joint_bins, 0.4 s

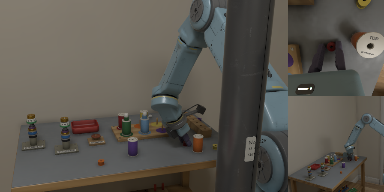R joints 1 48 11 106 -78 50 -55, 583 -29 816, 13 -48 -87, -97 -25 0, 26. Torso joints 495. Base. Camera -416 413 1297, 92 -27 -28, -28 -96 0

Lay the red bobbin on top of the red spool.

128 129 128 127 129 130 125 61 128 128 128 128
